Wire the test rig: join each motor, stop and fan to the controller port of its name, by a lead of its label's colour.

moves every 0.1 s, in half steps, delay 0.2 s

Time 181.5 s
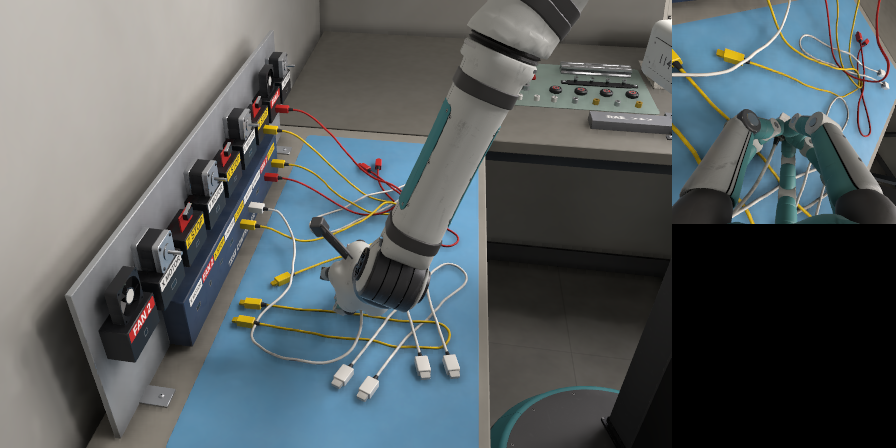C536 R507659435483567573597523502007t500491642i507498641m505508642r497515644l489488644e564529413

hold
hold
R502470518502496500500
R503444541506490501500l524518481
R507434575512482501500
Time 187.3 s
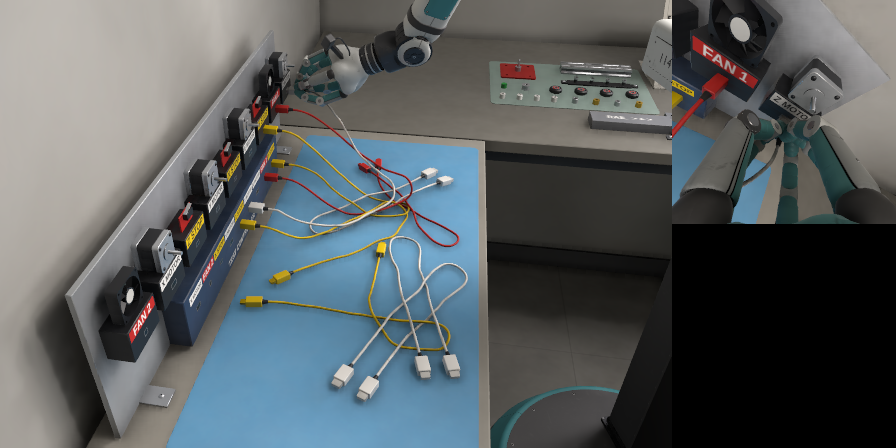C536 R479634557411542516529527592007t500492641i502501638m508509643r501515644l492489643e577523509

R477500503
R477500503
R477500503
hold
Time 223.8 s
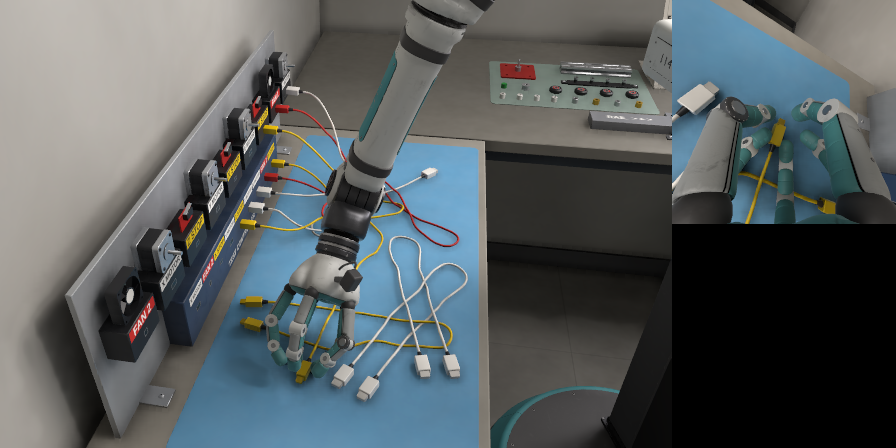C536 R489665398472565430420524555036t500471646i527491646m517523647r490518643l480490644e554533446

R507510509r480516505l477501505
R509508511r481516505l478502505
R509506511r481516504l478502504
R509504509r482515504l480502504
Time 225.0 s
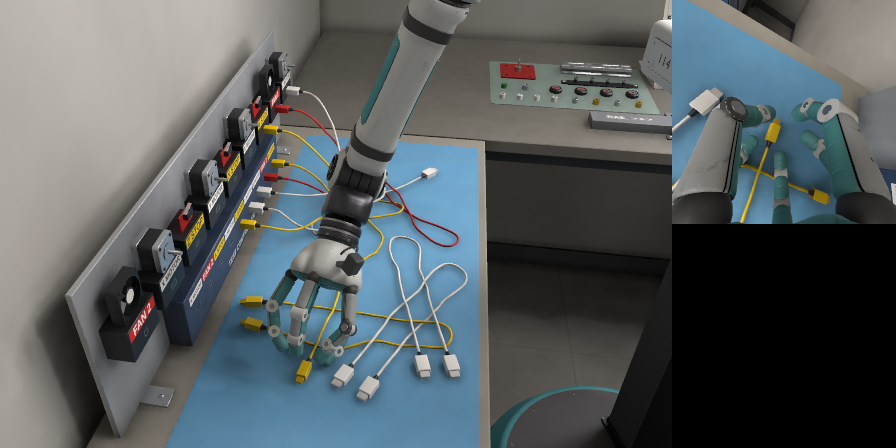C536 R490659400472566430420524555054t500471646i527491646m517523646r468535650l456492650e555527447

hold
R512496497502504500500t500496500i504499500m502503500r503498499l501499499
R540494488506512499500
R563492479508518497500
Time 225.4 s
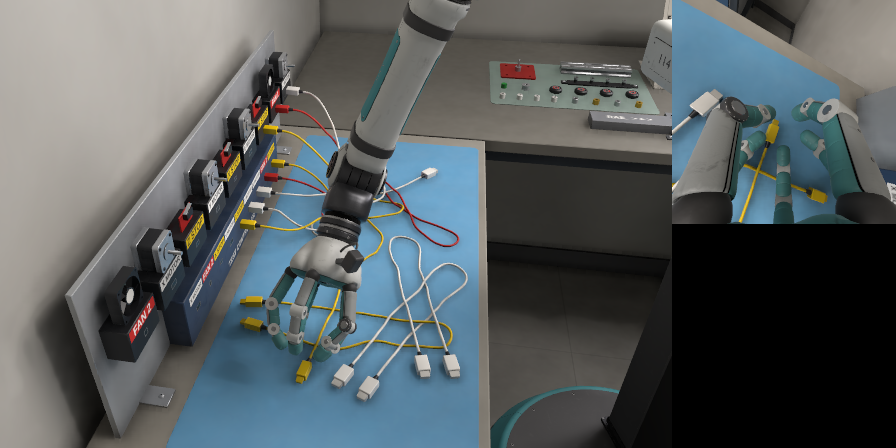C536 R490658399472566430420524555044t500471646i527491646m517523646r481526647l470491647e555526447

R571492476510520497500
R561494481510516497500
R533496492
R510498499
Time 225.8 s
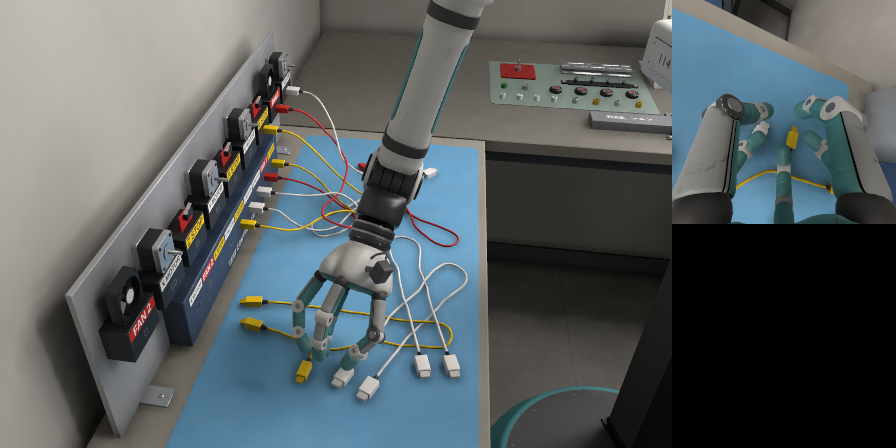C536 R501657396465570437428522565048t500467646i531490646m519526646r481526647l469490647e558518440

hold
R500498502500500500500
hold
R500500504
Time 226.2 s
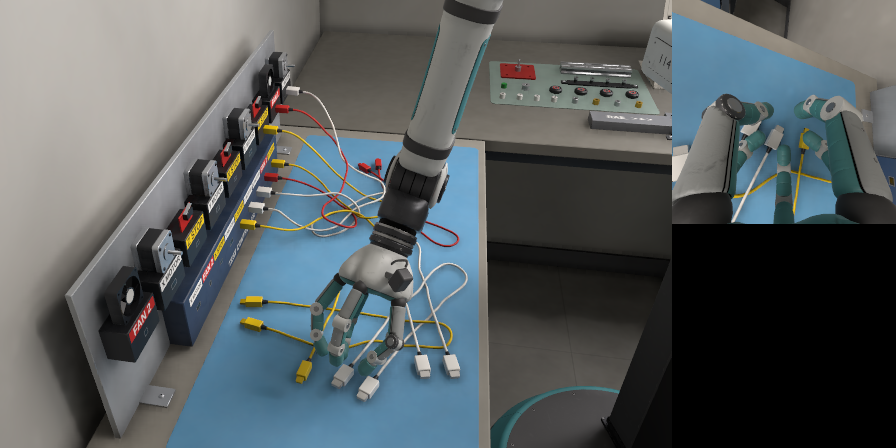C536 R505657394464572440430521568048t500467646i531490646m519526646r481526647l469490647e559515438

R493510507
R491518511
R495524507
R498522504500502500500
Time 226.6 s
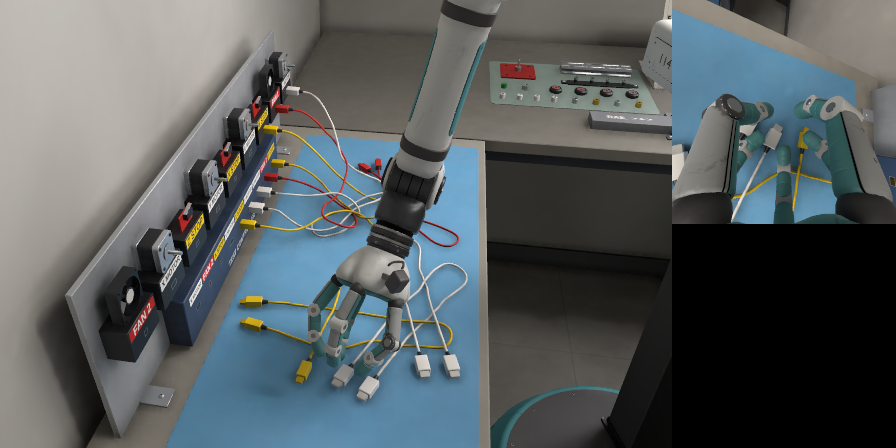C536 R504658395464572441430521568048t500467646i531490646m519526646r481526647l469490647e559516438

R502520502
R502514502500500500500t500502500i498501500m499498500r502497500l503501500
R504510504t500506500i494502500m496495500r504494500l506502500
R504508504t500509500i491503500m495492500r505492500l508503500
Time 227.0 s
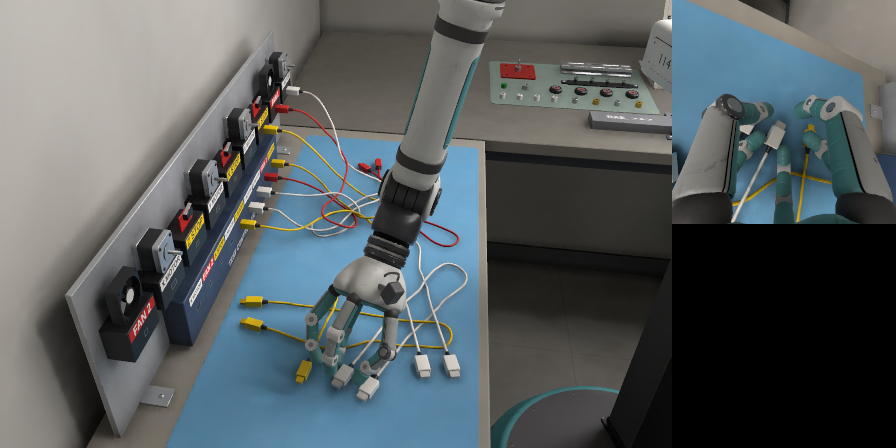C536 R503663396464572441431521569048t500467646i531490646m519526646r482526647l470490646e557521438

R504506504t500510500i489503500m493491500r505491500l509504500
R504504502t500511500i489504500m493491500r502495500l504503501
R504504502t500507500i494502499m496495499r500497499l500503499
R504504502t500504497i492503495m495493495r504490494l508506495
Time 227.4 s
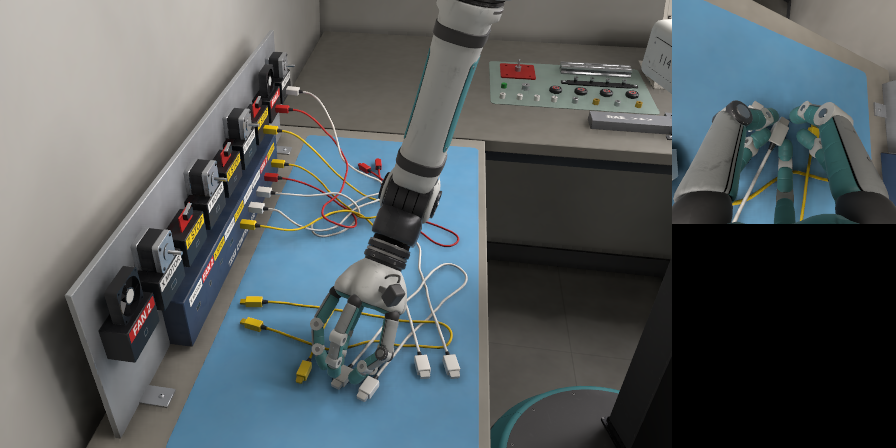C536 R503665396464572441430521569029t500478646i521493647m513518647r489519647l479490647e557522439

R504504504t500509492i484505488m490486488r510481487l518510488
R504502504t500515488i476508481m485480481r515473480l526513481
R502500502i482506486m489485486r511475482
Rt500507496i489504492m491488489r508479486l518515486
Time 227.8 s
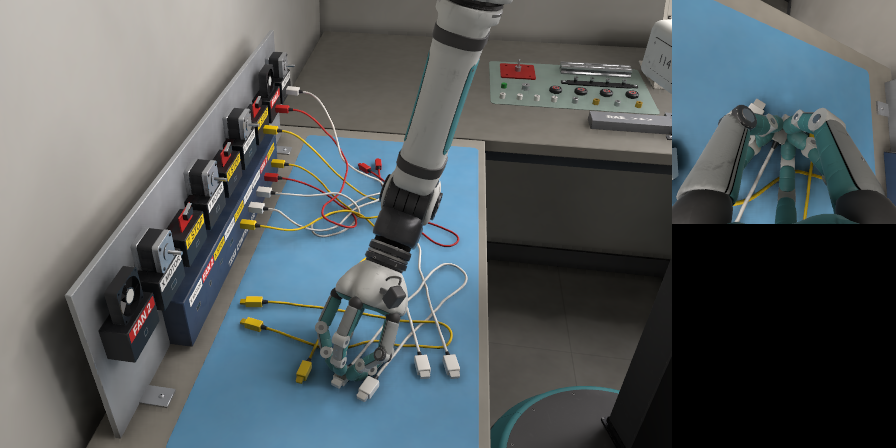C536 R504666397464572441430521569010t500487641i509497640m506509641r496516643l486489643e557523439

Rt500508494i489504491m490486487r508478484l519516484
hold
R502494502
R502488502t500508495
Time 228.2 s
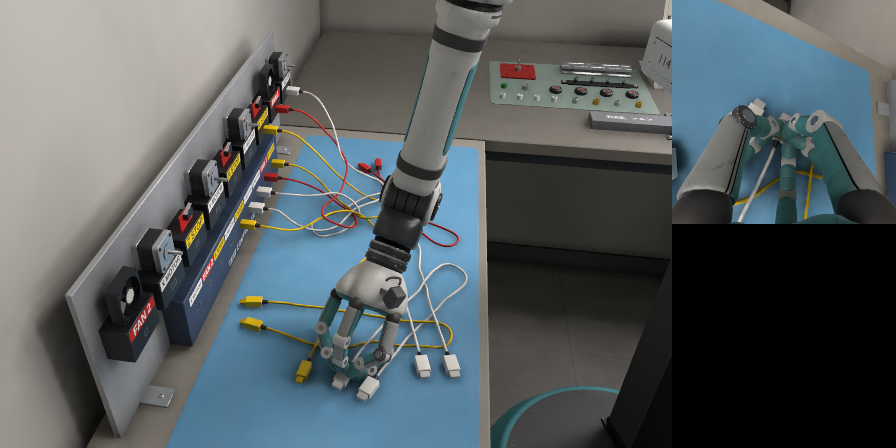C536 R504666397464572441430521569008t500488640i506497638m507508641r498514642l487488643e556523439

R502480502
R502472502
R502468502
R502474502r507478485
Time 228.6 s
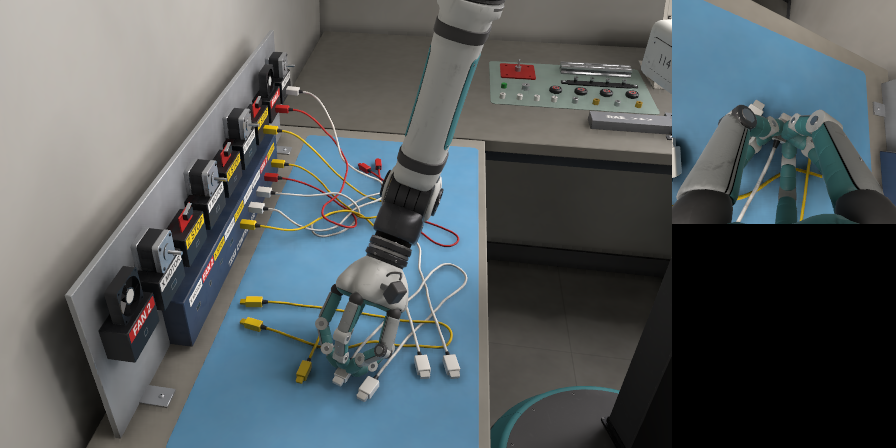C536 R504662397464572441430521569008t500488640i506497638m507508641r498514642l488488643e557520439

Rl519517485
R502494502
hold
hold
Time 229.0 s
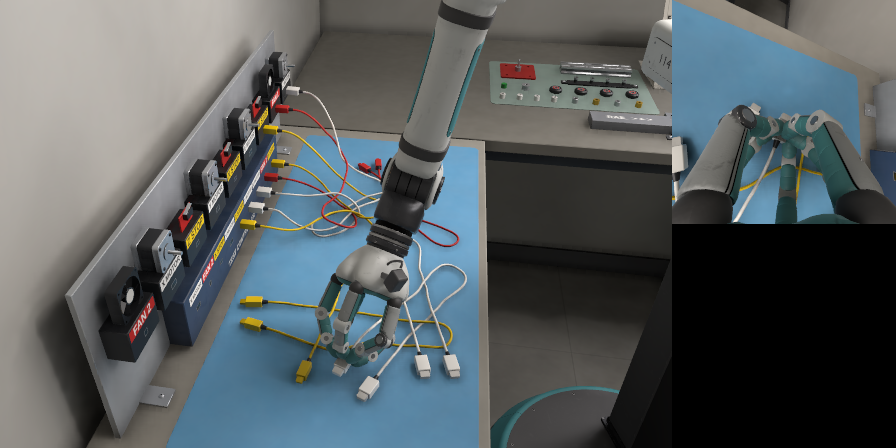C536 R504659397464572441430521569008t500488640i506497638m507508641r498514642l488488643e558517439

Rr506478484
hold
R499474512498506502500
R493446525498516502500
R479436556498534504500
R464444588498552504500
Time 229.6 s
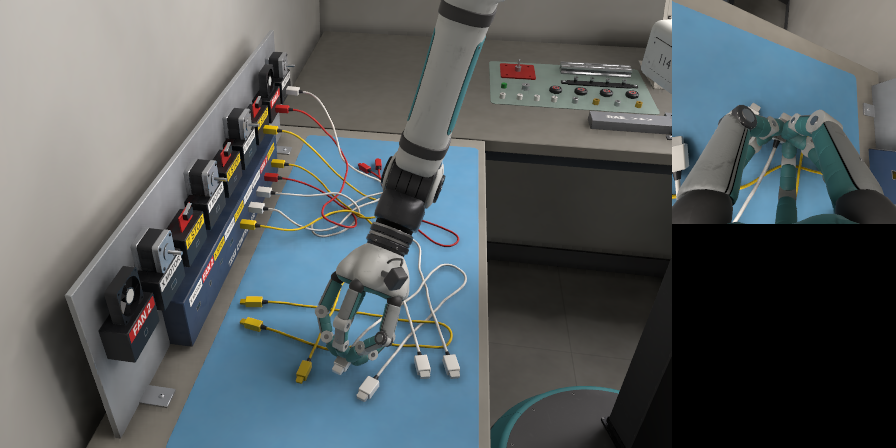C536 R504657398463572441431521570008t500488640i506497638m507508641r498514642l488488643e559515440

R456464606498566504500
R451482609498572504500
R447500609500572504500r506477484l519517484
R443508608500574504500
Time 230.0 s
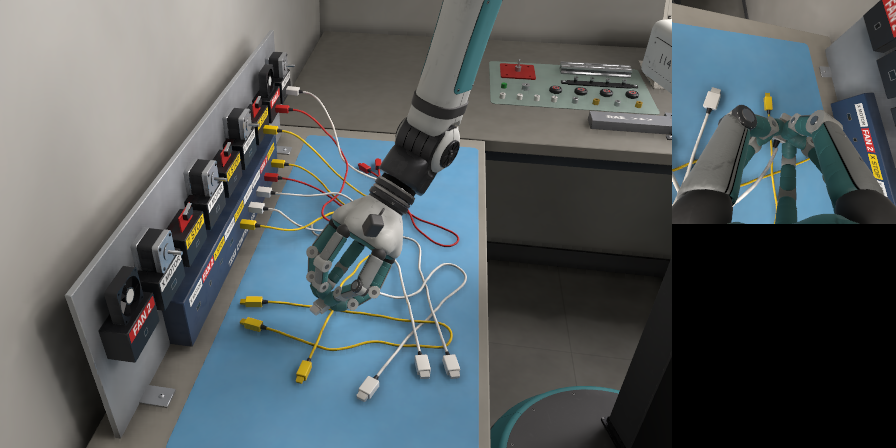C536 R496646414443569457459522589008t500488640i506497638m507508641r498514642l488488643e563505445

R439518606499572506500
R434526603501568508500
R433534591499556508500
R437536573499542510500
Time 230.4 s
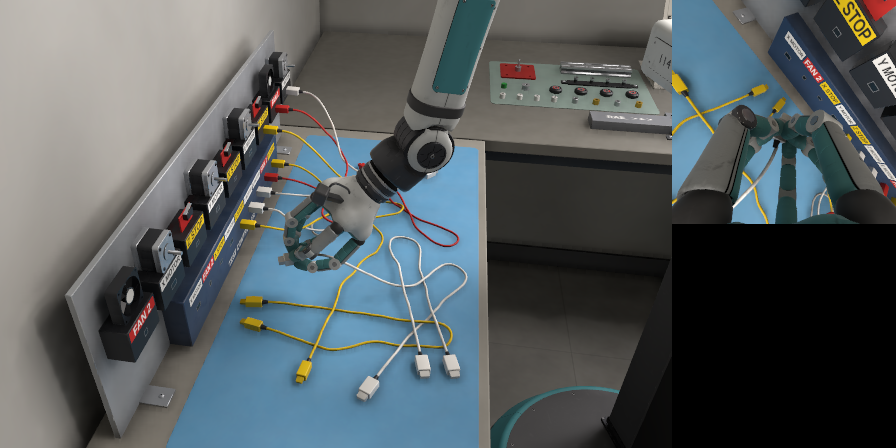C536 R483647438426567491509523597008t500488640i506497638m507508641r498514642l488488643e561508447

R446534550499526508500
R456528529500512504500
R474518515r505477484
R491506505l519518484
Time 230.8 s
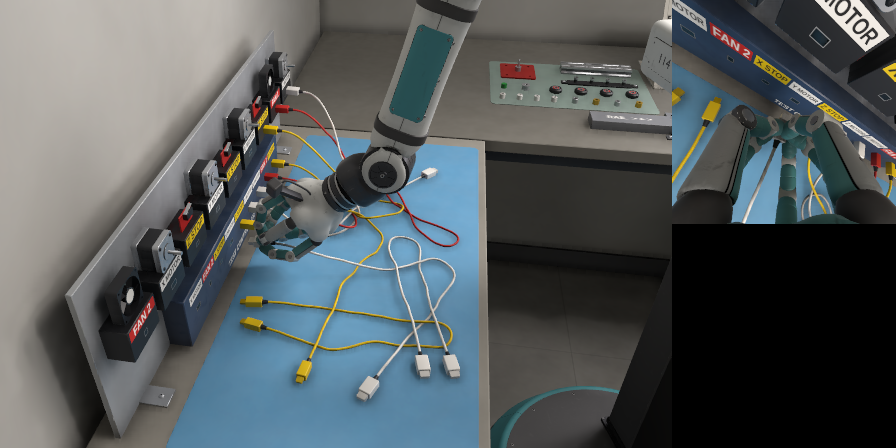C536 R470655455424563515538525589008t500488640i506497638m507508641r498514642l488488643e556521448

hold
hold
R494498503500502502500
R487498505498502502500
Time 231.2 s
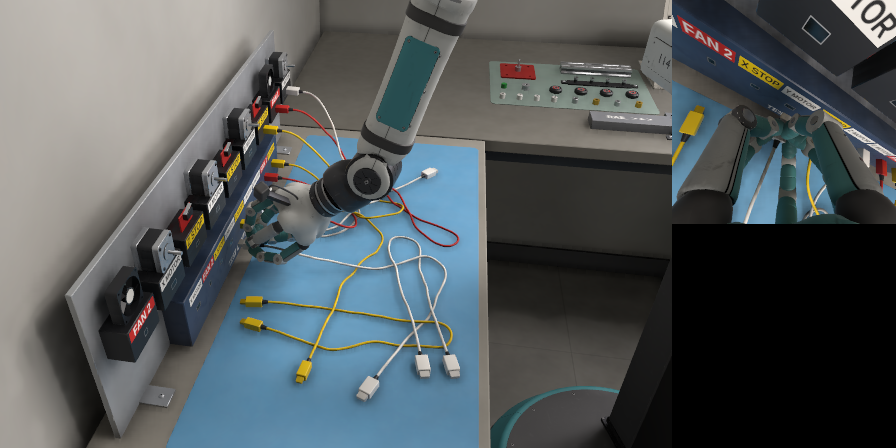C536 R466657457424563516539525589008t500488640i506497638m507508641r498514642l488488643e555524449

R488498503
R490498503
R494498503
R496498502
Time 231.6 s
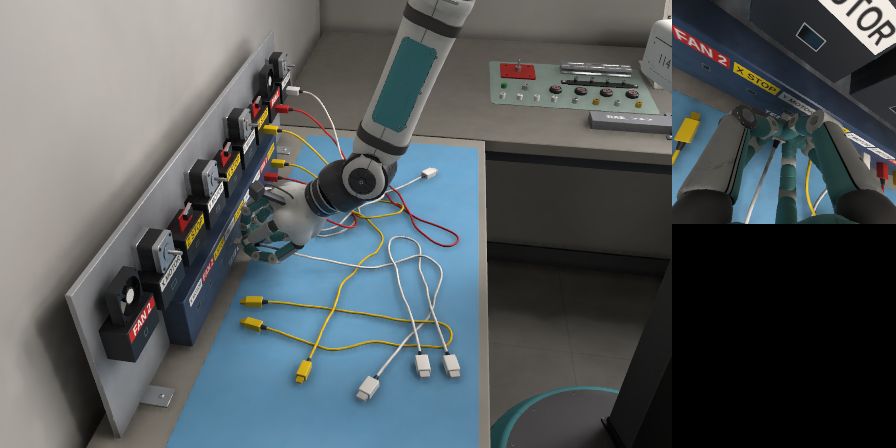C536 R464657457423562516540526588008t500488640i506497638m507508641r498514642l488488643e555525449

R494498501
R492498503r504476484
hold
R494498501
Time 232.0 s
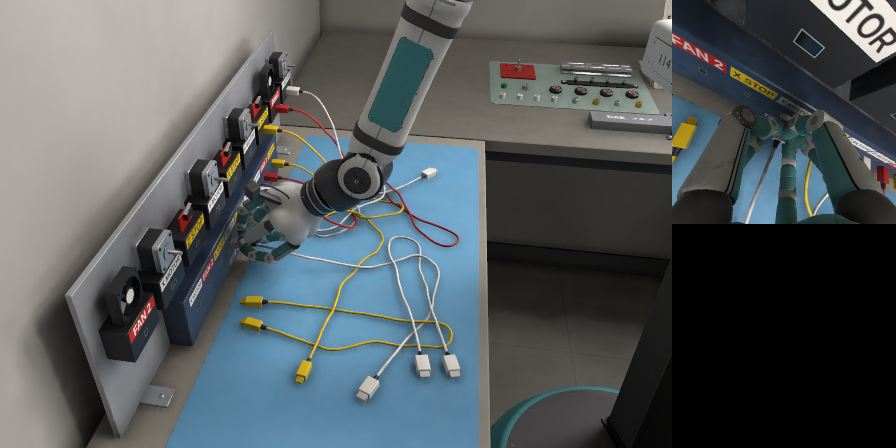C536 R462657458424562516540526588008t500488640i506498638m507508640r498514642l488488643e555526449

hold
hold
R492498503t500512492i484506487m486482483r508472479l523520479
R488498503t500522482i473509472m480473467r515464461l534525462
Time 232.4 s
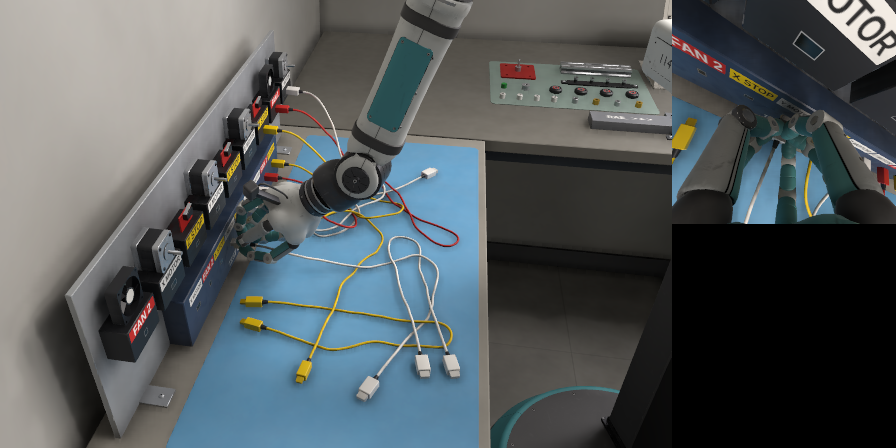C536 R462657458424563516540526588008t500488640i506498638m507508640r497514643l487488643e555526449

R483500504t500523481i472510470m479472464r516463459l535526459
R481500504t500523480i476508473r518464458l535524458
R479502506i495502498m477472463r517465459l535524459
R477502505500500502500i508497515
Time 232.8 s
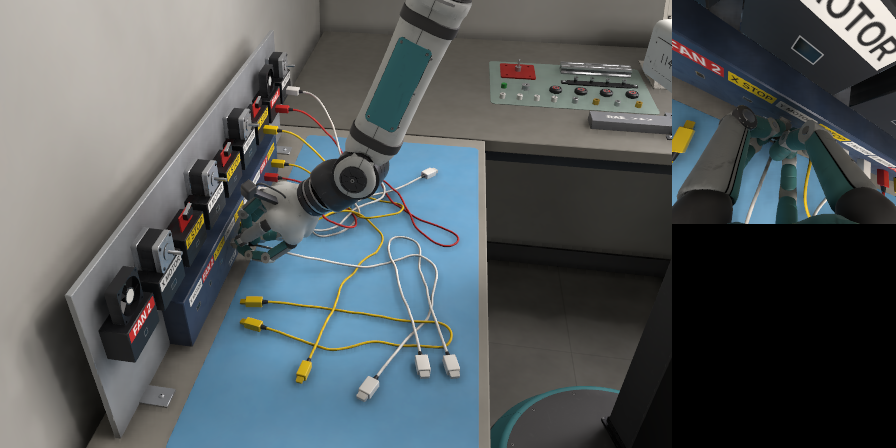C536 R461657458424563516540526588008t500489640i481506613m508508640r500514641l489488642e555527450

R475502505r516465460
R475502505t500525480i501499503m476471462r517463459l536524458
Ri499500499
hold
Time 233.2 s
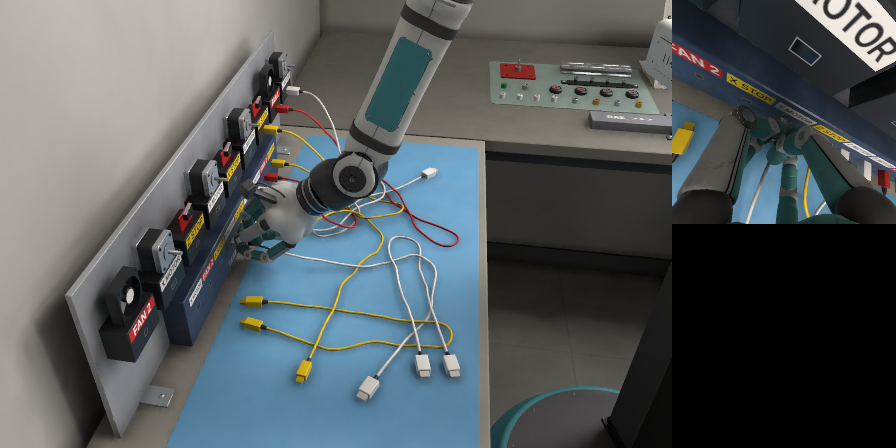C536 R461657458424563515540527588008t500489639i484505621m508508640r500514641l489488642e555528450

hold
R485500504t500522483i502499504m477472467r515465464l534523464
R494500501t500520485i504499505m478474470r514467467l532522467
R496500502t500519486i505498507m479476473r513468470l531521470
Rt500519487i506498507m480477474r513469472l530521471
Rt500518488m480477476r512470473l529521473
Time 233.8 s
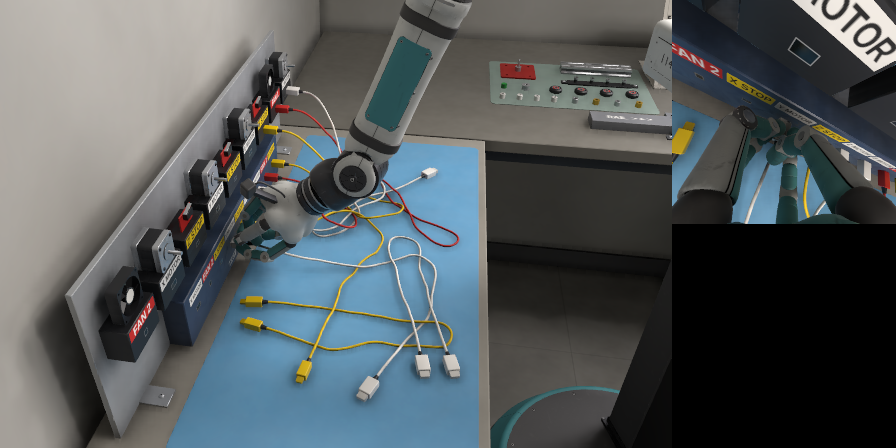C536 R461657458423562515540527588007t500489640i484505621m508507641r500513642l489488642e555527450

Ri507498507m481478476r512470473l529520473
R492500503t500521484i502499503m478474469r515466466l533522466
R490500503t500528476i492502492m474469456r518461453l539525453
R485502504t500529474i490503489m474468454r519460451l539526450
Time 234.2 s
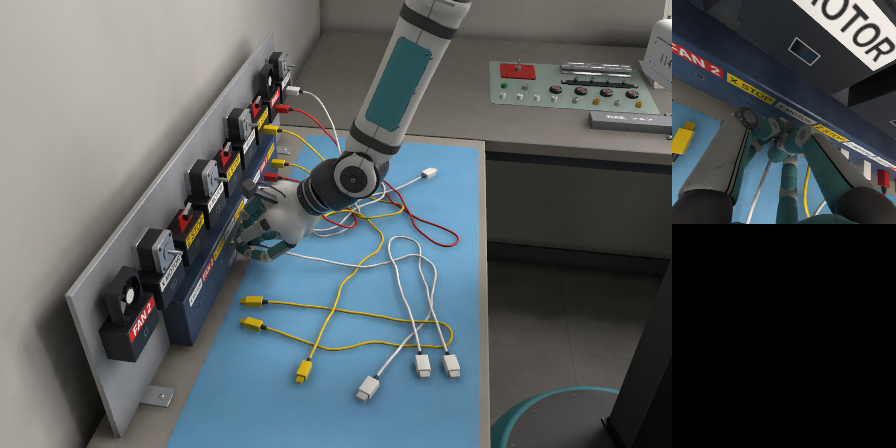C536 R461657458423562515540527588007t500490641i486505623m508507641r500514642l489488643e555527450

R481502504m473467453r519460450
R477504505
R473504505i494502492
R481506510t500525476i499500500m474479464r512464456l537521453
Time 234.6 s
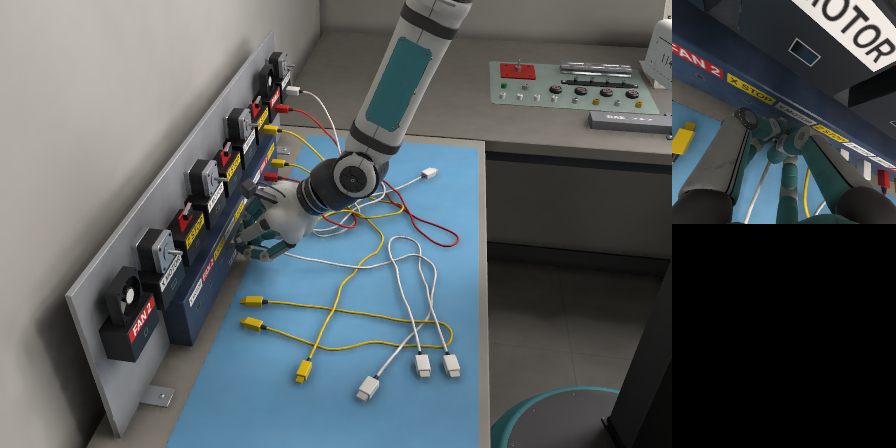C536 R461657458423562515540527588007t500490640i483506622m508508641r501514642l490488642e555527450

R488504519t500520481i503499506m474491476r509473466l538513458
Rt500518483m473493478r507474470l538510460
Rt500487510i534489529m504525517r484515514l495497508
Rt500488510m503524517r481517516
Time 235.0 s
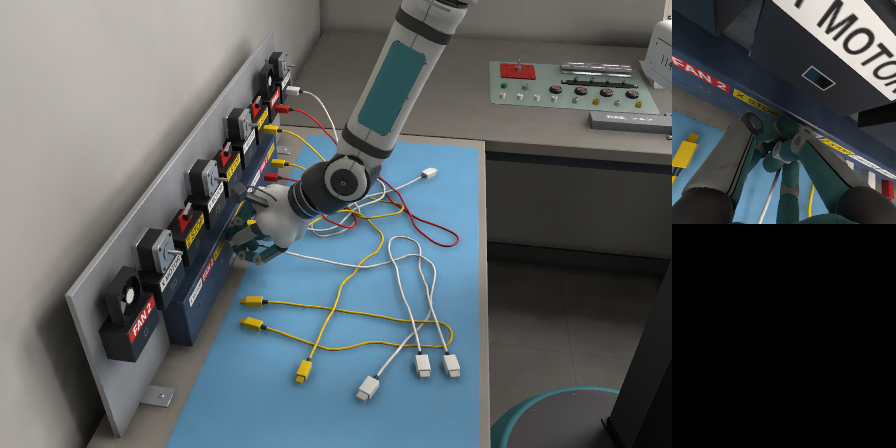C536 R458657455423562515539527588004t500499636i479507618m510484629r510501633l491499639e554529449

R492502519i532490524m502525517r478519517
Ri536490523m502523514r477518514
Ri540489524m502525513r477518512
R496502502500500500500i546488525m502528514r475518511l502504499
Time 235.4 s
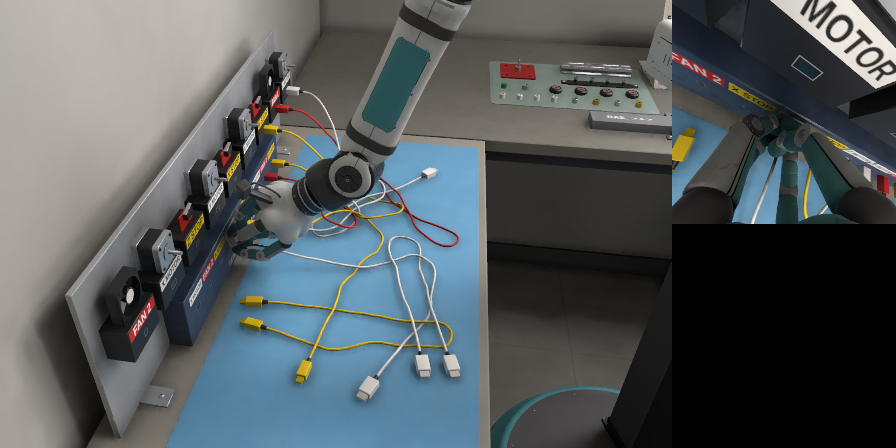C536 R459656457423562515539526588004t500492643i487503628m511491636r504507641l486493647e555528450

Ri531493517m504526512r473518511
Rt500496501i520495511m502524509r473516509l503504498
Ri511497506m500521506r472514509
Rt500497501m500520506r471513509l503504499
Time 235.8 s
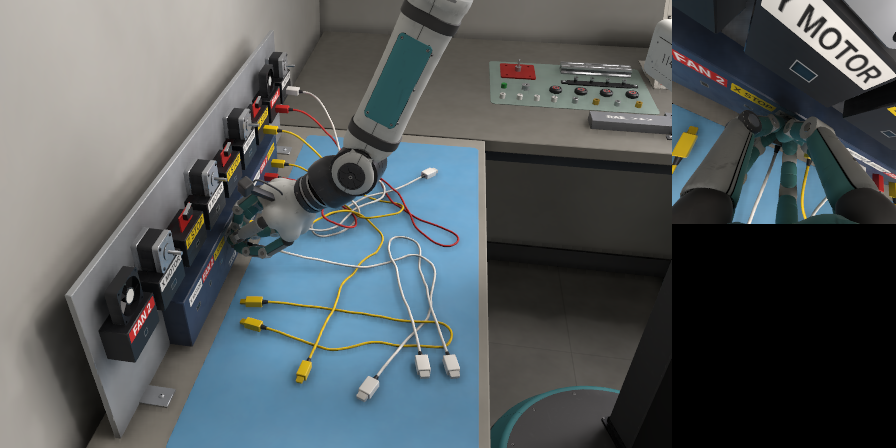C536 R460655457423562515538526589010t500487646i503498641m510508646r500513645l485494647e555526449

Rt500495502i507497503m502518505r469513508l501503499
R493516505498502500500t500491502i511495504m504520504r466515507l497501499
R495514506498500504500t500493502m501511501r466514507l499502499
R500512504499500508500t500490503i515495505m504504500r463517508l496501500
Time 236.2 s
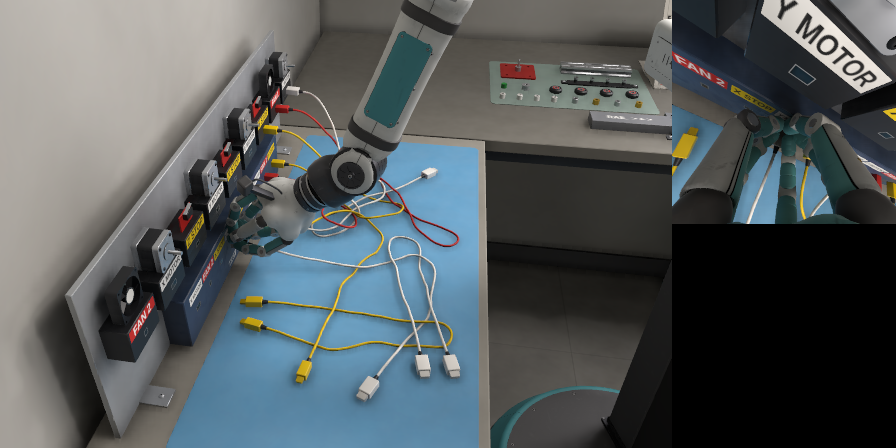C536 R460654457423562516538526589017t500487645i509498644m508522650r497514645l487495647e555526449

R504512502501500512500t500489503i516494505m502494498r462517508l495502500
R506510501501502512500t500486504i520493506m503489497r460521507l492501500
R510510501501502512500t500486503i521493506m502489497r460523506l492500500
R514508500501500512500t500488502i521493505m502493497r463524504l492499500
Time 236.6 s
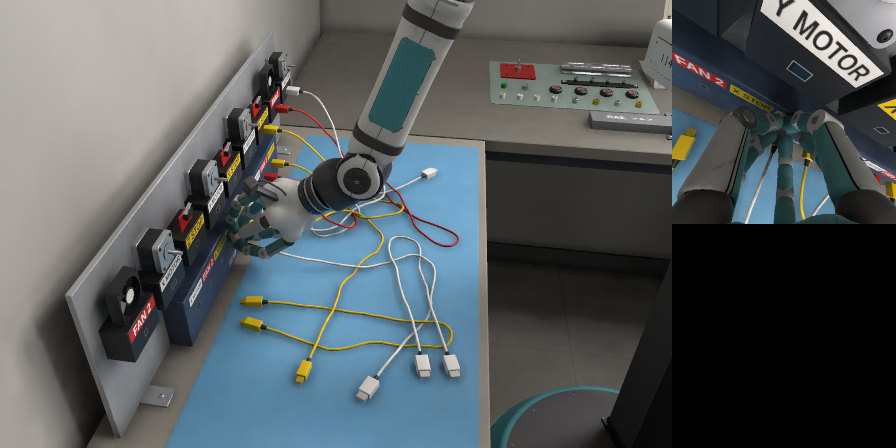C536 R460654457419556516536527589026t500483645i512496644m512530650r493512644l484495646e555527449

R516494500501500512500t500497500i521494503m502500499r481518499l494497501
R516488500499500508500t500501499i519494502m503503500r515498499l496497501
R510492501500500504500t500503499i514496501m502503500r527489498
Ri502500500r526487497
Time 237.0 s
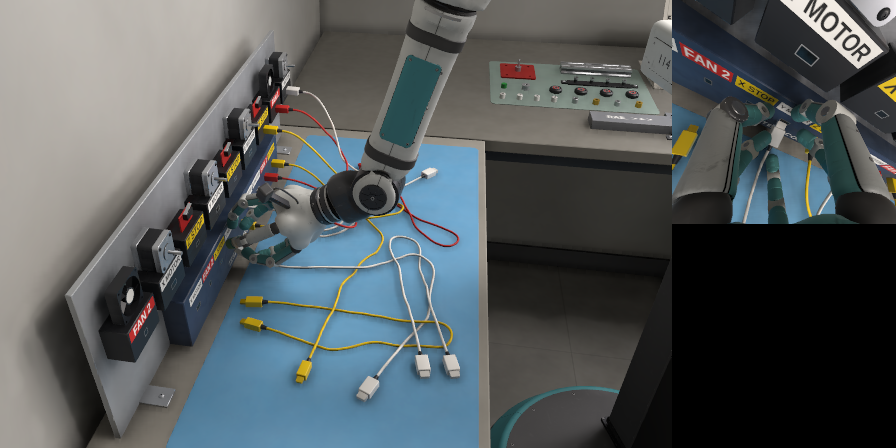C536 R463655456415549517535529589060t500468648i529490648m514520647r454535650l475494646e554529448

Ri490504499r515492497l500499500
R502498500i487504498
R502498500i489503498
R502500500500500502500t500499500i496501499m501502500r500501500l498499500
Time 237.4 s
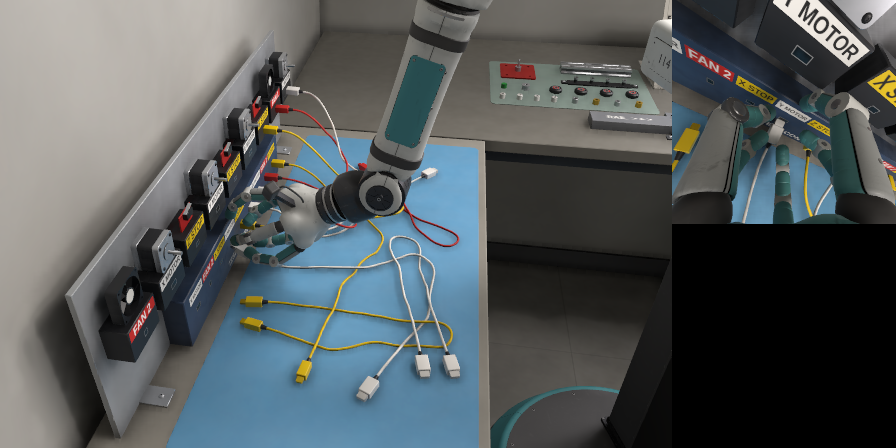C536 R464654456414548517534530589042t500471647i538488648m516522647r481524647l473492647e554528448

R506506503503496510500
R510512503506490517500
R512514503506490521500t500498500i501500500m501501500l498499500
R508512503506492519500m501501500
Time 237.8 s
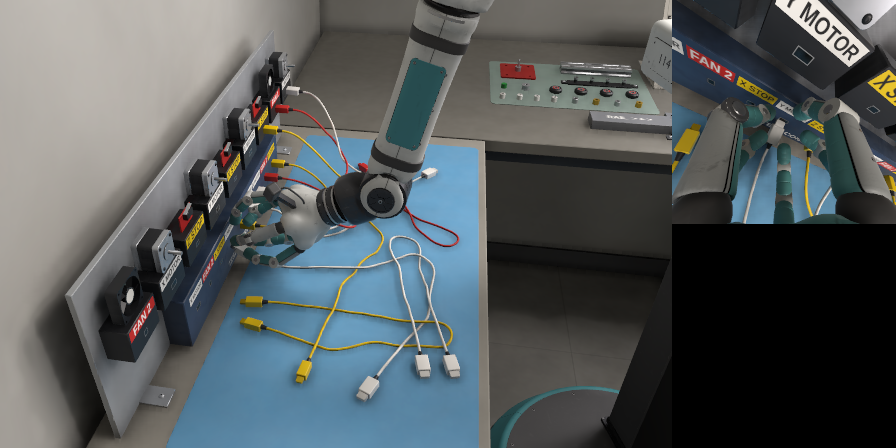C536 R464655456411544516531530590043t500470647i529491647m517524647r482524647l472491647e554532448

R504514502504492515500l499500500
R500514502503494510500
R496510502
R492504503
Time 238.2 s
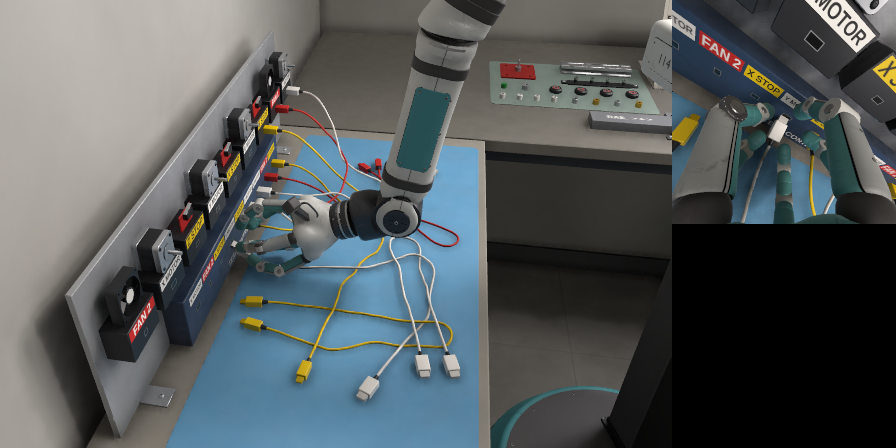C536 R465657456406533512522530593045t500469647i529491647m518525647r482525647l471490647e553539450

R490500503
R492498503
hold
R500498502
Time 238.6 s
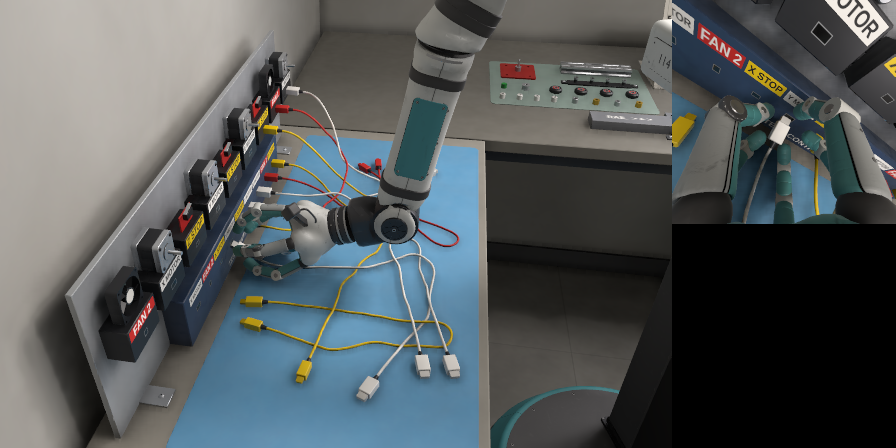C536 R463659456406531511520529593046t500469647i529491647m518525647r482525647l471491647e553542450

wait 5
R502498502
hold
hold
Rt500501500i499500500m500499500r501499500l501500500
Rt500505500i496501500m498496500r503496500l504501500
